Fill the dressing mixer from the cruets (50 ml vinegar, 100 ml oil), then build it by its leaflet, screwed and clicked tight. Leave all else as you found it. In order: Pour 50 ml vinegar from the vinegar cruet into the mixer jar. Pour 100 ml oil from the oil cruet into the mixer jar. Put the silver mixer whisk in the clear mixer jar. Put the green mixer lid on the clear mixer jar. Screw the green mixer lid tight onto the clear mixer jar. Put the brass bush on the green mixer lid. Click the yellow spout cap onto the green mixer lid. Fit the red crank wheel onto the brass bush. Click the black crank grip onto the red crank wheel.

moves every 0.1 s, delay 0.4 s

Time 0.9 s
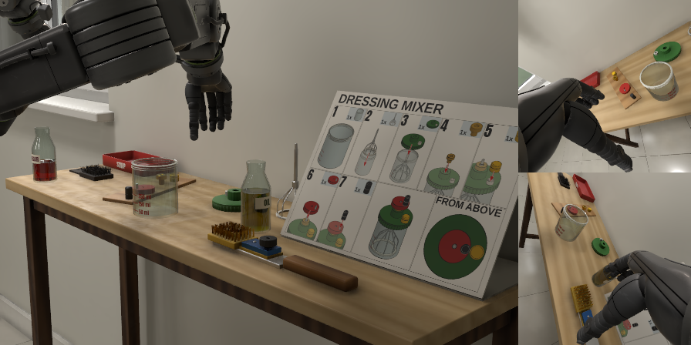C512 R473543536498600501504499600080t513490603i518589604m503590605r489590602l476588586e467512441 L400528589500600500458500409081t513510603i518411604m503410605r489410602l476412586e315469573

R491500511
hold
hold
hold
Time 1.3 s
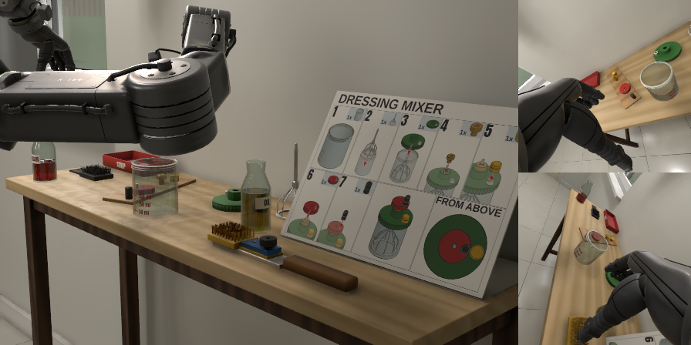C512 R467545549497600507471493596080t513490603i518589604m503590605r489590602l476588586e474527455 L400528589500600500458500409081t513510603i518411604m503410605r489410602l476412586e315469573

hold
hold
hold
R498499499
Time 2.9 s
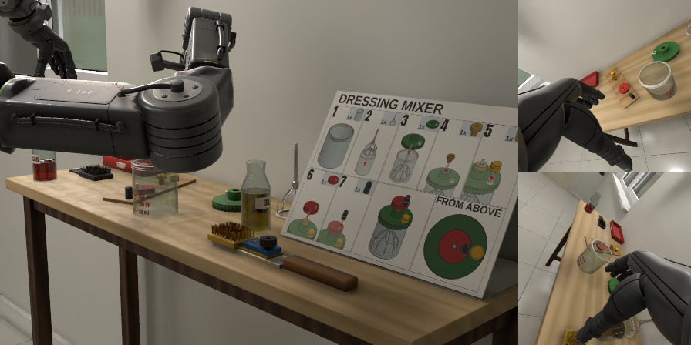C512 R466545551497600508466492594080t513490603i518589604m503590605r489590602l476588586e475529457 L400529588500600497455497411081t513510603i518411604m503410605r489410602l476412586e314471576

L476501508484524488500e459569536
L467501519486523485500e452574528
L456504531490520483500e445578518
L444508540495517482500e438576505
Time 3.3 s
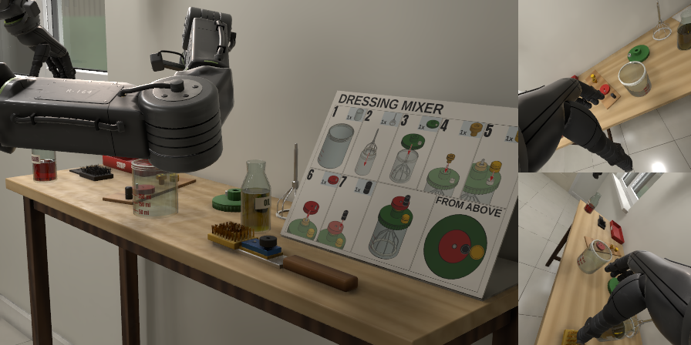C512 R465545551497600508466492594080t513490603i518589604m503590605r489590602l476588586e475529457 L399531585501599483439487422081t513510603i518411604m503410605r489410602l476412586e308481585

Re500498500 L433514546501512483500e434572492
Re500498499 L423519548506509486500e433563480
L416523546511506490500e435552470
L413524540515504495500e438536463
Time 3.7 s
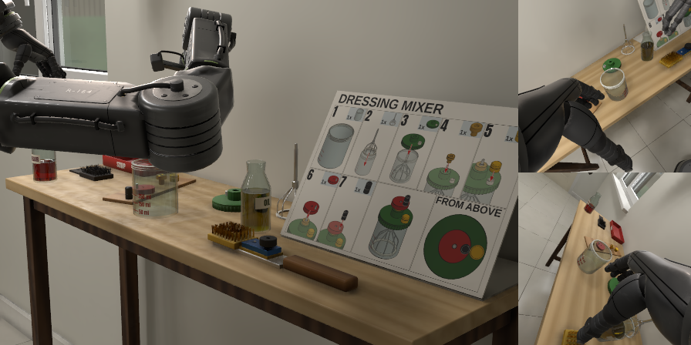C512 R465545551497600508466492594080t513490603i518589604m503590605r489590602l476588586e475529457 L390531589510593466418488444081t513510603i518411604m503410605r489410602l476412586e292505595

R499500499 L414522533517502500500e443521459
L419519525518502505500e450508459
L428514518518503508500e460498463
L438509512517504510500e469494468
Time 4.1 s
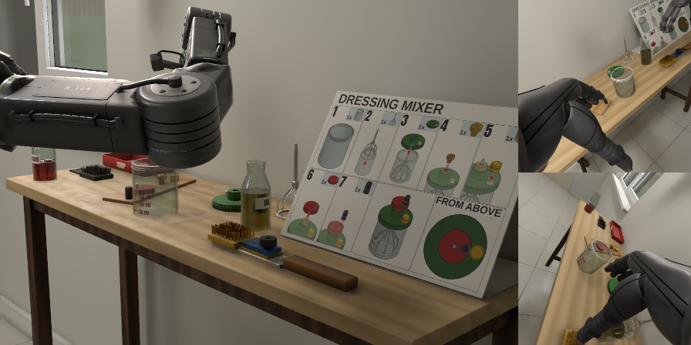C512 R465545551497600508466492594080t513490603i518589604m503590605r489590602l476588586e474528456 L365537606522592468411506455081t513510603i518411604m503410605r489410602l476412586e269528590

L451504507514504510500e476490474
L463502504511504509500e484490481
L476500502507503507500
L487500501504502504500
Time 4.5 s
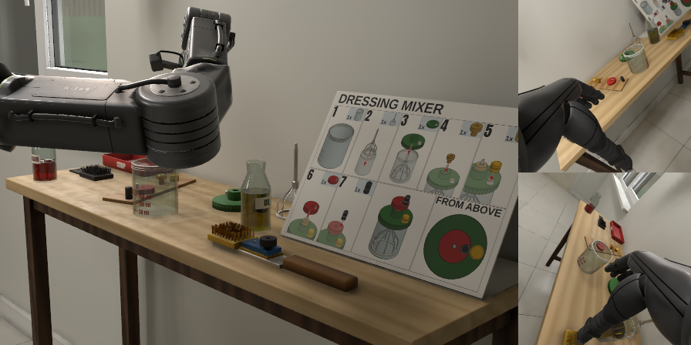C512 R465545551497600508466492594080t513490603i518589604m503590605r489590602l476588586e475528456 L337544616520597488410513459081t513510603i518411604m503410605r489410602l476412586e250533575

L494499500
hold
hold
hold
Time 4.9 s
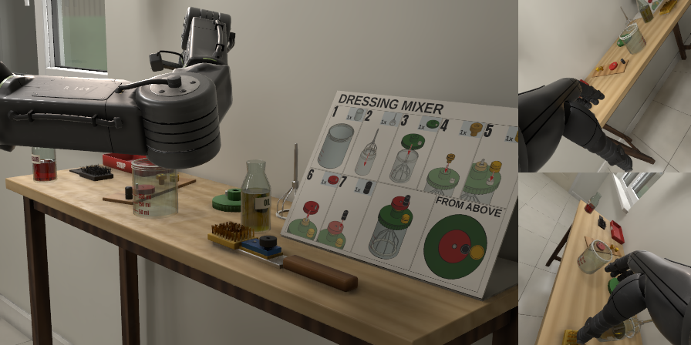C512 R465545551497600508466492594080t513490603i518589604m503590605r489590602l476588586e475528457 L322545619510600501407509465081t513510603i518411604m503410605r489410602l476412586e243530567

hold
hold
L499500498
hold
L499499498
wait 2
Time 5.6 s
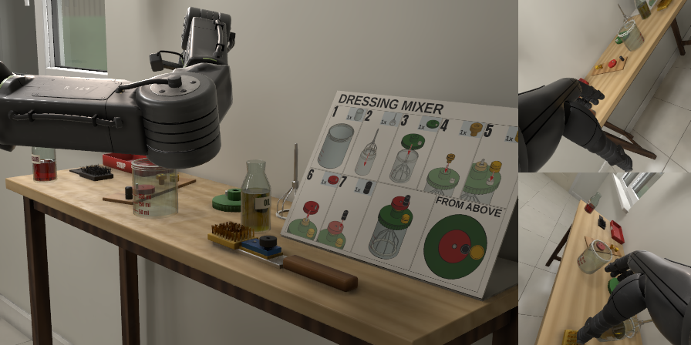C512 R465545551497600508466492594080t513490603i518589604m503590605r489590602l476588586e475528457 L321545619508600503406508466081t513510603i518411604m503410605r489410602l476412586e242529566

hold
B501501499
B505506490
B513514475
B521523460
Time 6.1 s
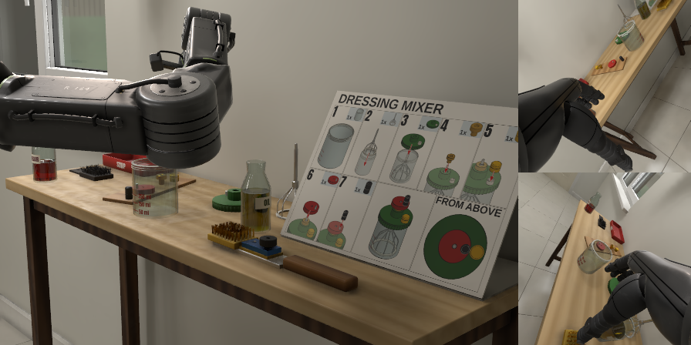C512 R465545551497600508466492594080t513490603i518589604m503590605r489590602l476588586e475528457 L320545619508600503406508466081t513510603i518411604m503410605r489410602l476412586e242529566

B529530447
B534534438
B536536434
B536536434
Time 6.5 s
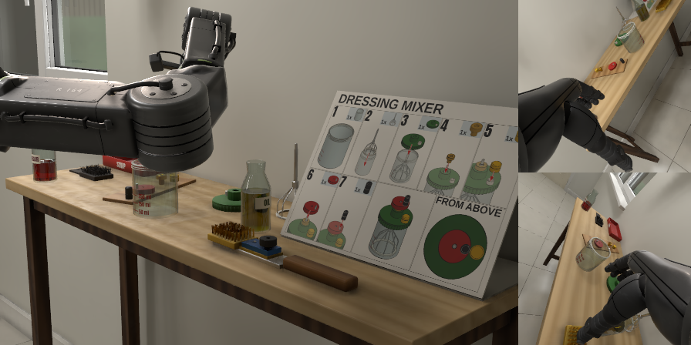C512 R467545548497600508473491596080t513490603i518589604m503590605r489590602l476588586e469528455 L327545626508600502404508473081t513510603i518411604m503410605r489410602l476412586e245529580

B534534438
B529530446
B521523459
B513514475
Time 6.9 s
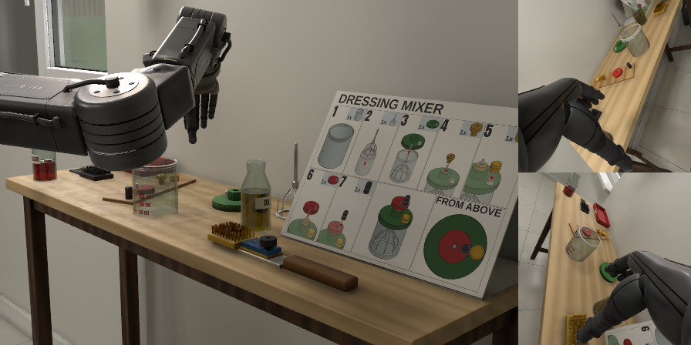C512 R470545546499600508490492599080t513490603i518589604m503590605r489590602l476588586e459528452 L346545647508600500401508490081t513510603i518411604m503410605r489410602l476412586e255529609

B505505490
hold
hold
hold
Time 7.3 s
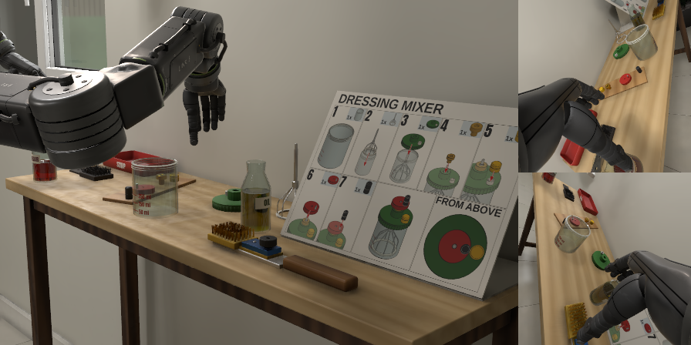C512 R472545543500600508505492600080t513490603i518589604m503590605r489590602l476588586e444528451 L365546661508600499400508505081t513510603i518411604m503410605r489410602l476412586e272528642

hold
hold
hold
hold
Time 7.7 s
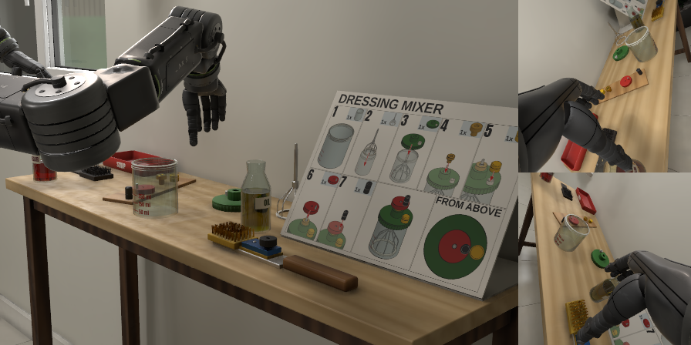C512 R473545541500600509506491599080t513490603i518589604m503590605r489590602l476588586e444528451 L366545660508600500400508505081t513510603i518411604m503410605r489410602l476412586e273528642

hold
Le503506501
Le505510502
Le508515503
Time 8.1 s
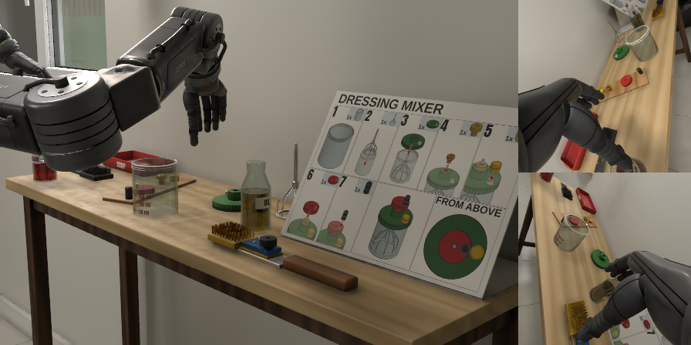C512 R473545542500600508505492600080t513490603i518589604m503590605r489590602l476588586e445528451 L366545661508600499400508505081t513510603i518411604m503410605r489410602l476412586e273529642

L499500500t500498501i500502501m500503500r500503500l500502501e509518503
L497501503497498498500t500496501i500505501m500505500r500505500l500503502e504517500
L495503508493495497500t500496501m500505500r500505500
L492505513489492495500t500496501i500501500m500501500l500502501
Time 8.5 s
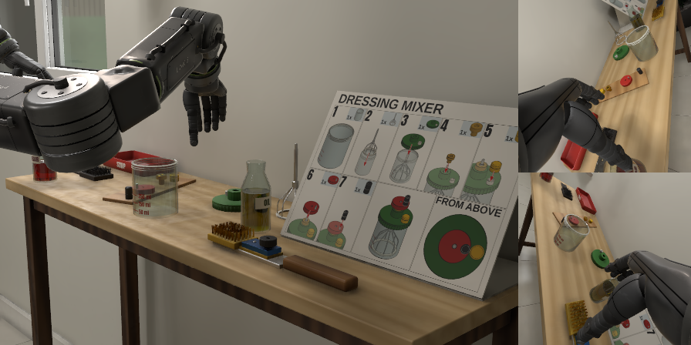C512 R473545542500600508505492600080t513490603i518589604m503590605r489590602l476588586e445528451 L366545661508600499400508505081t513510603i518411604m503410605r489410602l476412586e273530643

L490506518486489493500t500491501i500503501m500501500
L489507521484488492500t500499500i500501500m500501500
L489508522483487491500e490502493
L489508522483487491500e495518494
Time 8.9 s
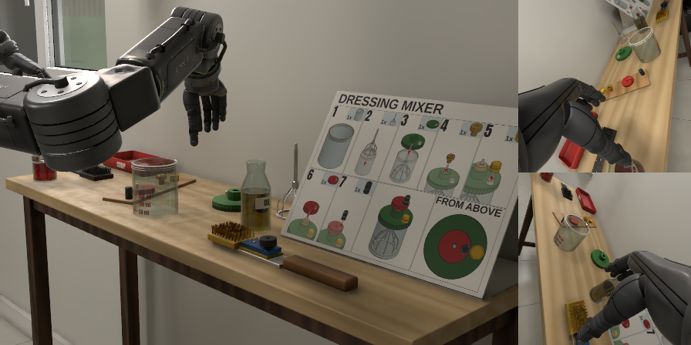C512 R473545542500600508505492600080t513490603i518589604m503590605r489590602l476588586e444528451 L365546662511599494401511501078t513506604i518416605m503415605r490415602l476415587e275535643

L488509522482486491500
L488509522482487492500
L488509521482487492500
L488509520483487492500
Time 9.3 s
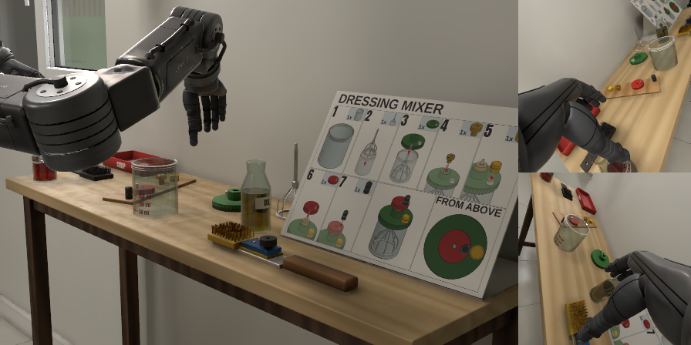C512 R473545542500600508505492599080t513490603i518589604m503590605r489590602l476588586e444528451 L362548669523595478403519484075t513504605i518417605m503416605r490415602l476416588e269532640

L488509520483487492500
L489509521483487491500
L489510521483487491500
L489513520483487492500
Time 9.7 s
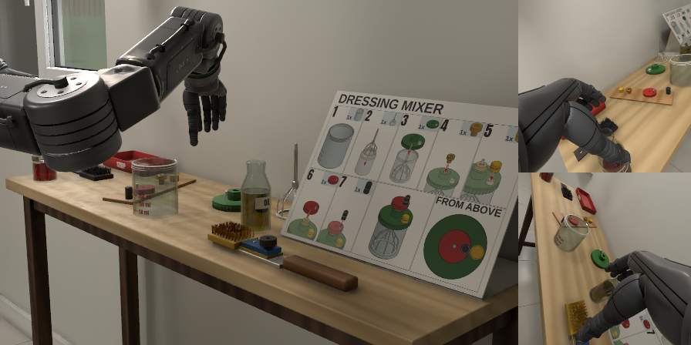C512 R473545542500600508505492600080t513490603i518589604m503590605r489590602l476588586e445528451 L358552677539583461411524462076t513505604i518417605m503416605r490415602l476416588e269544637

L489517518484488493500
L492529513488491494500
L496540507493495496500e504521492
L502539500
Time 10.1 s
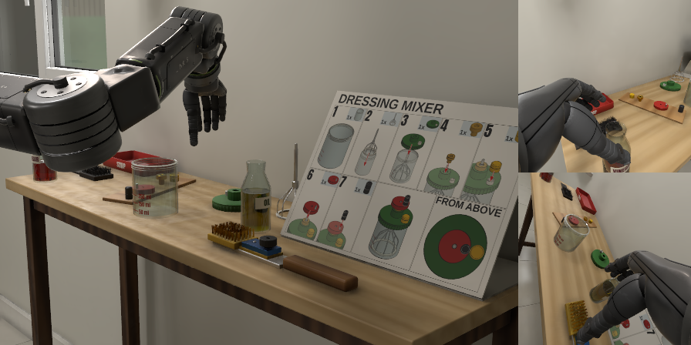C512 R473545542500600508505492600080t513490603i518589604m503590605r489590602l476588586e445528451 L355555685554569452421523443076t513505604i518417605m503416605r490415602l476416588e270551635

L506528495499499500500
L506515495
hold
L501501498
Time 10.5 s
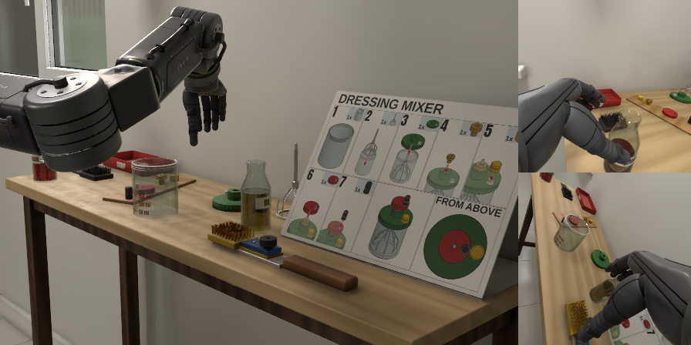C512 R473545542500600508505492600080t513490603i518589604m503590605r489590602l476588586e445528451 L353566688562560449427521435076t513505604i518417605m503416605r490415602l476416588e271558633

hold
hold
L506505495
L513512490
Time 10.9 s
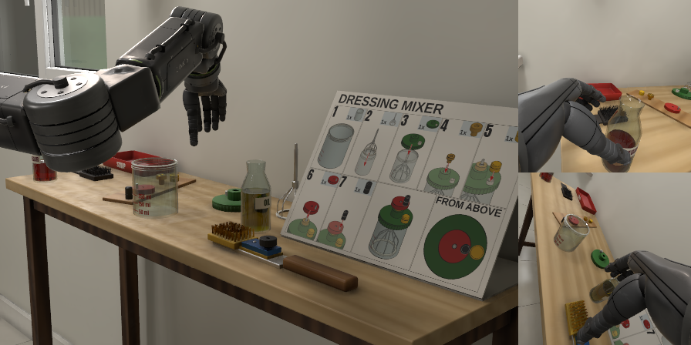C512 R473545542500600508505492600080t513490603i518589604m503590605r489590602l476588586e445528451 L355570687562560450427520434076t513505604i518417605m503416605r490415602l476416588e272559632

L519516486
L520518485
L519516486
L516514488
L513511490
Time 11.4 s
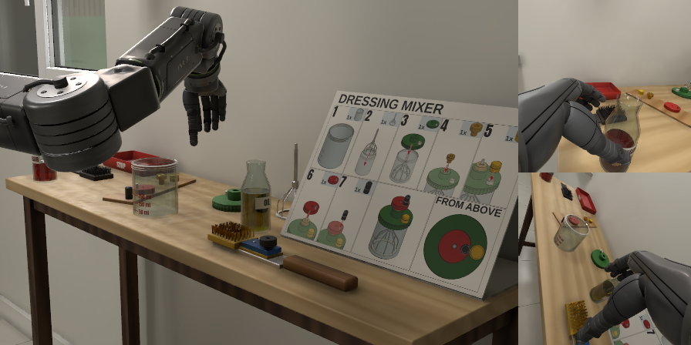C512 R473545542500600508505492600080t513490603i518589604m503590605r489590602l476588586e445528451 L358573685562560450427520434076t513505604i518417605m503416605r490415602l476416588e273562631

L509509492
L505505495
L502502497
hold
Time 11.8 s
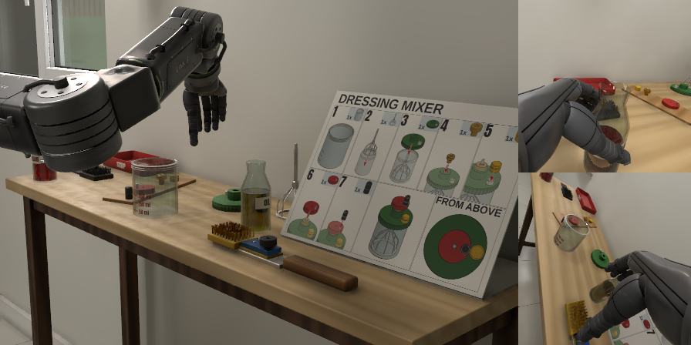C512 R473545542500600508505492600080t513490603i518589604m503590605r489590602l476588586e445528451 L364578681562560450427520434076t513505604i518417605m503416605r490415602l476416588e274564631

Lt500497500i500503500m500503500r500503500l500499499
Lt500495500i500505500m500505500r500505500l500500501
Lt500495500i500505500m500505500r500505500l500499500
Lt500495500i500505500m500505500r500505500l500504502
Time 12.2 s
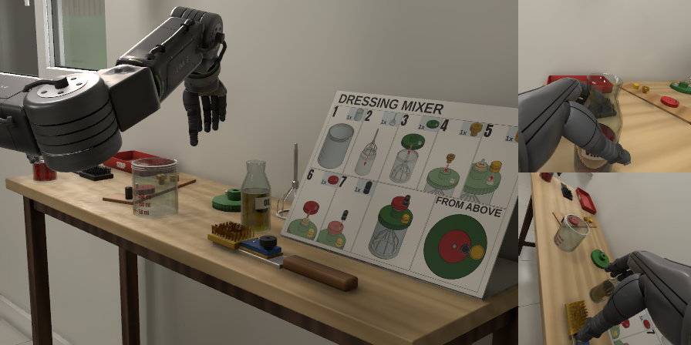C512 R473545542500600508505492600080t513490603i518589604m503590605r489590602l476588586e445528451 L367581679562560450427520434076t513505604i518417605m503416605r490415602l476416588e275566630

Lt500495500i500505500m500505500r500505500l501500500
Lt500495500i500505500m500505500r500505500l500502501
Lt500495500i500505500m500505500r500505500l500502501
Lt500496500i500505500m500505500r500505500l500501501
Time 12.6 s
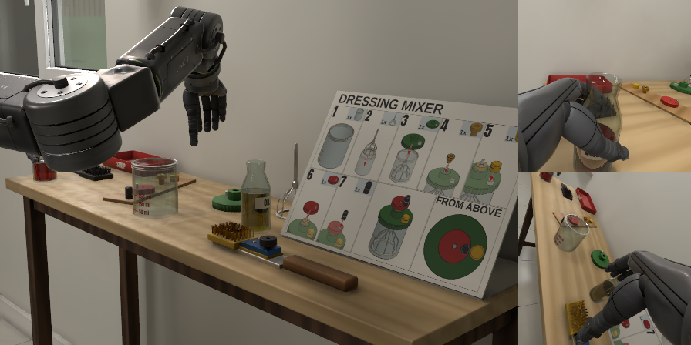C512 R473545542500600508506492600080t513490603i518589604m503590605r489590602l476588586e445528451 L367581679562560450427520434066t513500605i518422605m503421605r490420602l476415587e275566630

Lt500501500i500505500m500505500r500505500l500501501
Li500505500m500505500r500505500l500502501
Li500505500m500505500r500505500l500504502
Li500505500m500505500r500505500
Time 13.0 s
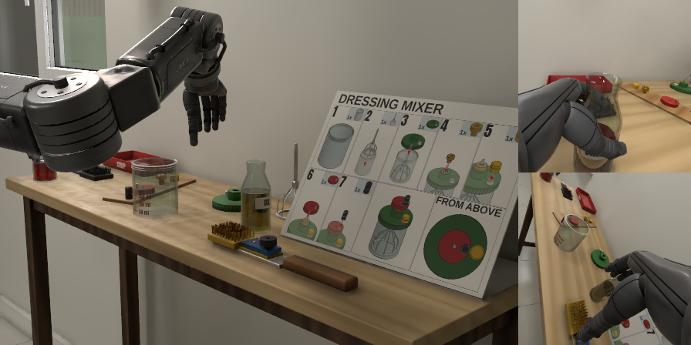C512 R473545542500600508505492600080t513490603i518589604m503590605r489590602l476588586e445528451 L367581679562560450427520434055t513495605i518428605m504427605r490427602l476418589e275566630

Li500505500m500505500r500505500l500504502
Li500505500m500505500r500505500l500505501
Li500505500m500505500r500505500
Li500505500m499500500r500499500l500506500
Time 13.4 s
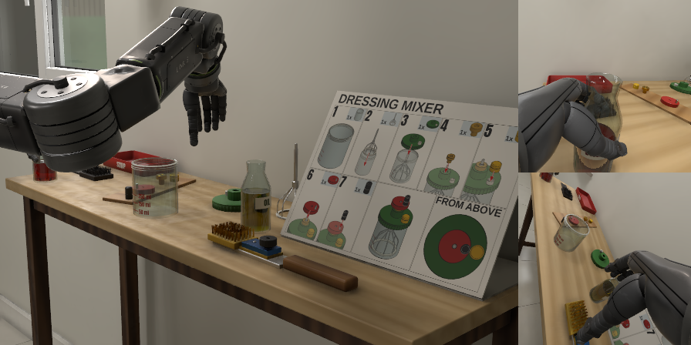C512 R473545542500600508505492600080t513490603i518589604m503590605r489590602l476588586e445528451 L367581679562560450427520434049t513496605i517435605m504434605r490434602l476422591e275566630

Lt500491500i500503499m500502499r500501500l500507500
Lt501473497i500510497m500505498r500503499l500512500
Lt502459491i499518494m501511497r500505499l500511500
Lt503457488i499521493m500512496r500506499
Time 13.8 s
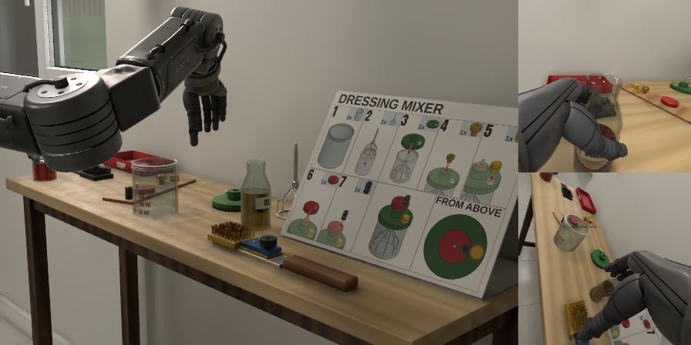C512 R473545542500600508506492600080t513490603i518589604m503590605r489590602l476588586e445528451 L367581679562560450427520434046t513498604i518440606m503438606r490437602l477428592e275566630

Lt502458487i499524492m500516495r501507499l500505500
Lt501463490i500522493m500515496l501503500
Lt501460487i500524492m501516495r501508498
Lt501459487m501515495l502503500
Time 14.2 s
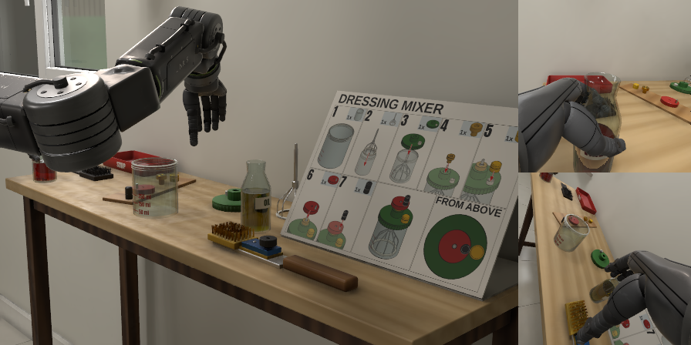C512 R473545542500600508505492600080t513490603i518589604m503590605r489590602l476588586e444528451 L367581679562560450427520434039t514491604i517441605m504438605r489436602l476439592e275566630

hold
hold
L500492499
L502483498
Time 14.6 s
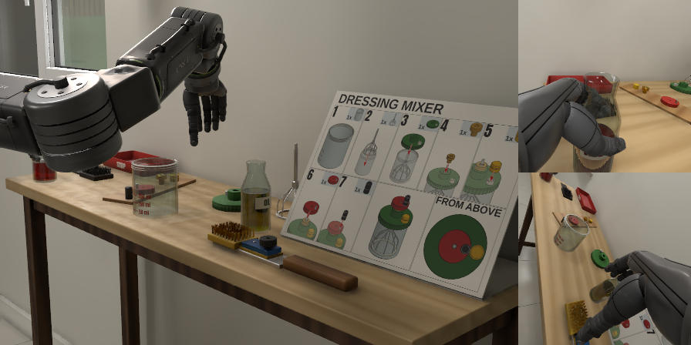C512 R473545542500600508505492600080t513490603i518589604m503590605r489590602l476588586e445528451 L367581679562560450427520434038t514491604i517442605m503439605r490437602l476440592e275566630

L509473493501500500500
L518467487503500500500t500462489i500521493m501514495r501507499l501502499e497482510
L530464479505500500500t500461488
L540465472506500500500t500459487i499522492m501515495
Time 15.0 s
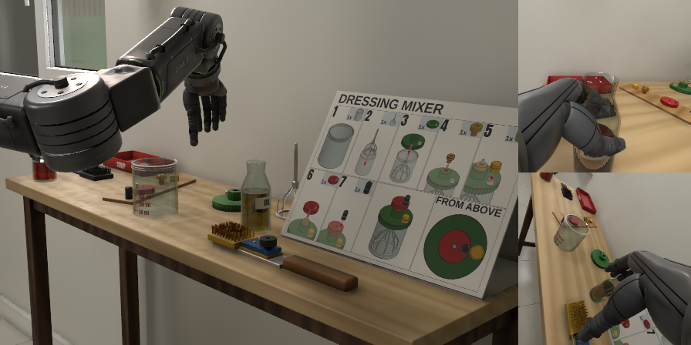C512 R473545542500600508505492600080t513490603i518589604m503590605r489590602l476588586e445528451 L367580679562560450427520434038t514491604i517442605m503439605r489437602l476440592e275566630

L548475467507500500500i499522493
L553485464507500500500
L555493463508500500500
L556496462508500499500
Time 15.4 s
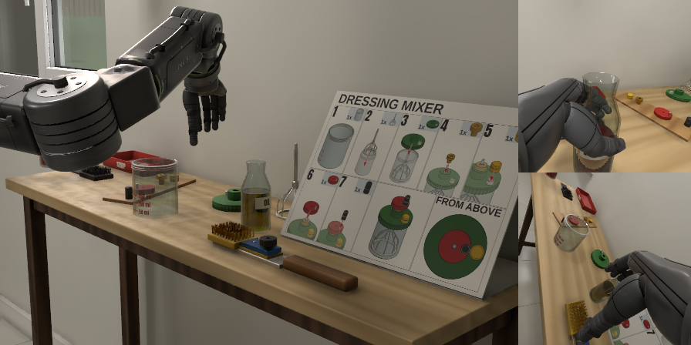C512 R473545542500600508506492600080t513490603i518589604m503590605r489590602l476588586e444528451 L377568673562563453427523435038t514491604i518442605m504439605r490437602l476440591e275559634

L556497462508500499500
L556497461508500499500
L557497461509499500500
L557497462509499500500
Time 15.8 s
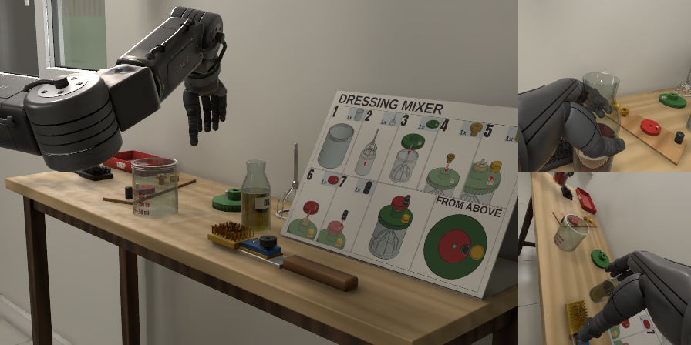C512 R473545542500600508505492600080t513490603i518589604m503590605r489590602l476588586e445528451 L393565663561567458427527438037t513492604i520444605m504439605r490437602l477440591e280558639

L557497462509500499500
L557497462508500499500t501458487i497520493r500508498l502503500
L557498461508500500500
L555500462509500500500
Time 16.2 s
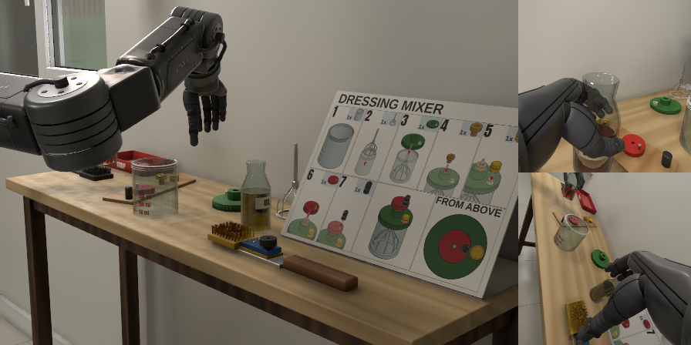C512 R473545542500600508506492600080t513490603i518589604m503590605r489590602l476588586e444528451 L416565649561571465427533441037t513492604i520444605m504439605r490437602l477440591e302567641

L548502466511500500500
L539503472514499500500
L524503481516499500500
L510502489518500500500
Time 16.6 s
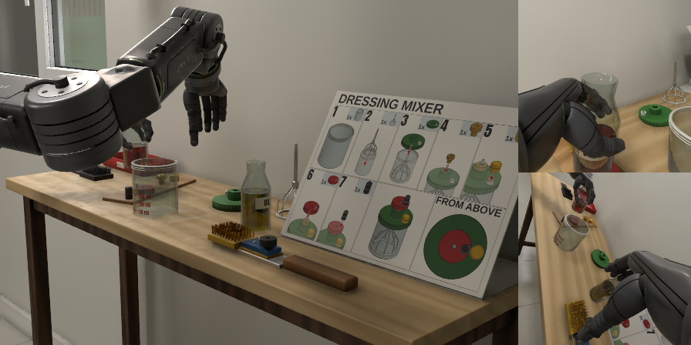C512 R473545542500600508506492600080t513490603i518589604m503590605r489590602l476588586e444528451 L434565638561574471426538444037t513492604i518443605m504440605r489437602l477440592e318572638

L502502494519500500500
L499501495520500500500
L499501494520500500500
L499500493520500500500
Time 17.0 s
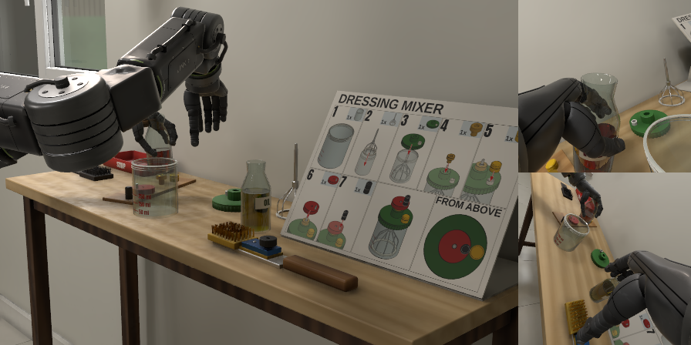C512 R473546542500600508506492600080t513490603i518589604m503590605r489590602l476588586e444528451 L447566629560579486426548452037t514492604i517443605m504440605r489437602l476440592e335575632

L499499494519500501500
L498499495519500501500
L498499496519500501500
L498499497519500500500
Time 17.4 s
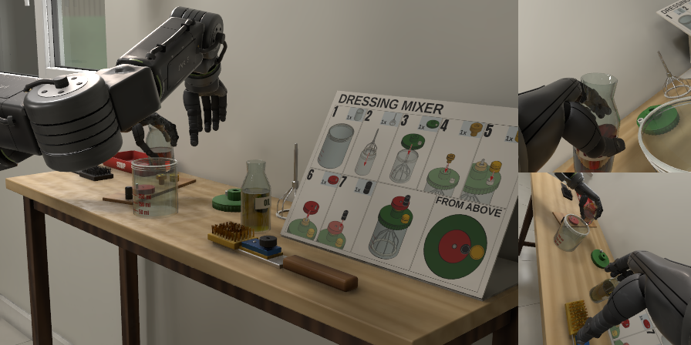C512 R473545542500600508505492600080t513490603i518589604m503590605r489590602l476588586e444528451 L447567628560580503426557463037t514492604i517443605m504440605r489437602l476440592e335576632

L499499498519500500500
L499499499518500501500
L498499500515500501500
L498499500511500500500
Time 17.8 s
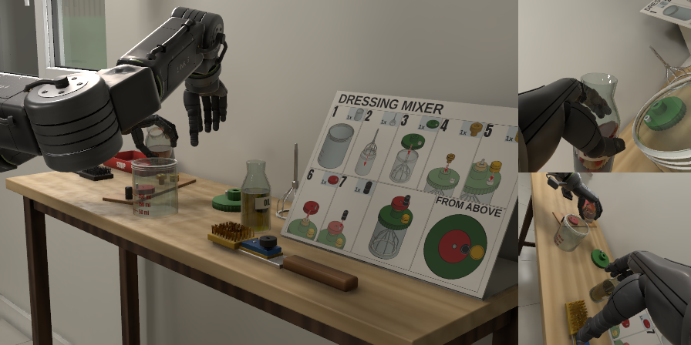C512 R473545542500600508506492600080t513490603i518589604m503590605r489590602l476588586e444528451 L447567627559577524426563479037t514492604i517443605m504440605r489437602l477440592e336576631

hold
L498499500503500500500
hold
hold
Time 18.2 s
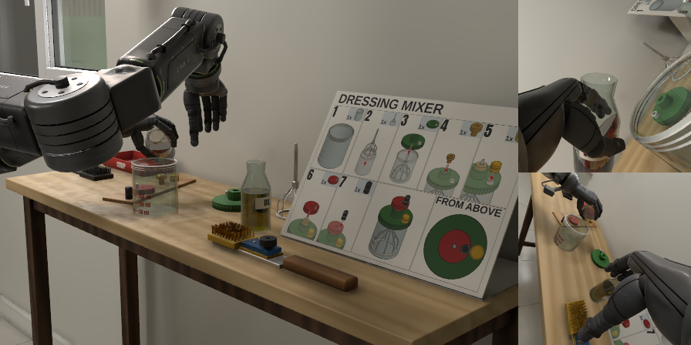C512 R473545542500600508505492600080t513490603i518589604m503590605r489590602l476588586e444528451 L447567628558572538425565491037t514492604i517443605m504440605r489437602l477440592e336576631

hold
hold
hold
L498498500
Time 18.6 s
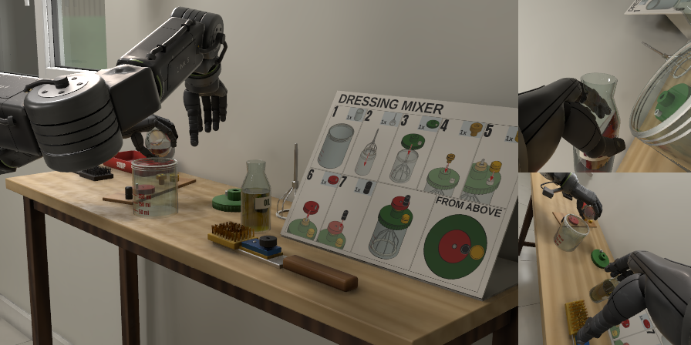C512 R473545542500600508505492600080t513490603i518589604m503590605r489590602l476588586e444528451 L447567628558571540425566493037t514492604i517443605m504440605r489437602l477440592e336576631

hold
Lt499458487i499520493r502508498l503502500
hold
hold
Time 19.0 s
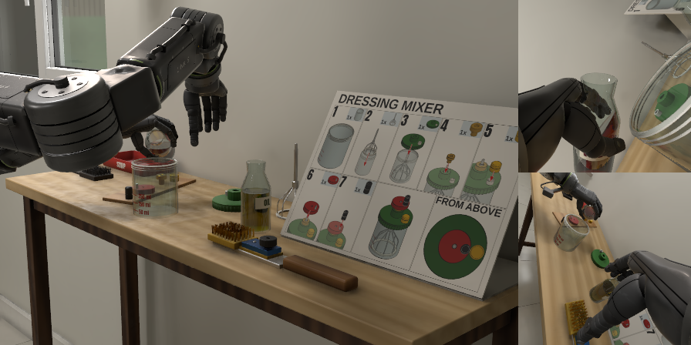C512 R473545542500600508505492600080t513490603i518589604m503590605r489590602l476588586e444528451 L447567628558571540425566493037t514492604i517443605m504440605r489437602l477440592e336576631

L498500500504500500500r501507498l502501500
L498500500507499500500
L498500500509499500500
L498498499510499500500
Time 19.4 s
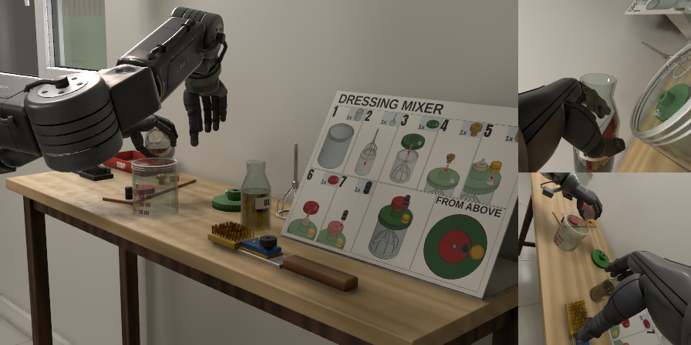C512 R473545542500600508505492600080t513490603i518589604m503590605r489590602l476588586e444528451 L447567628558571540425566493037t514492604i517443605m504440605r490437602l477440592e336576631

L498497499510499500500
L498496500510500500500t504456485i500524492m500515495r500505499l500500499
L499497500510500501500
L499497500510500501500
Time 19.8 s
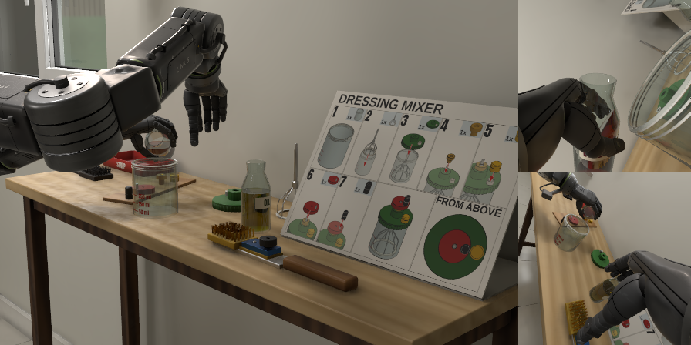C512 R473545542500600508506492600080t513490603i518589604m503590605r489590602l476588586e444528451 L447567628558567547425566498037t513492604i517443605m504440605r490437602l477440592e336576631

L499497500508500500500t502456485l501502500
L498497499506500500500
L498497499505500500500
L498497499504500500500
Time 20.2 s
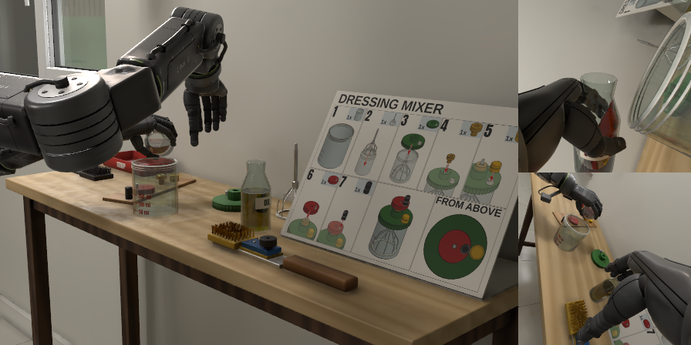C512 R473545542500600508506492600080t513490603i518589604m503590605r489590602l476588586e444528451 L447566628557561554424565506037t516491604i518443605m504440605r489437602l477440591e336576631

L498498500504500500500
L498498500504500500500
L499498500504500500500
L499498500503500500500
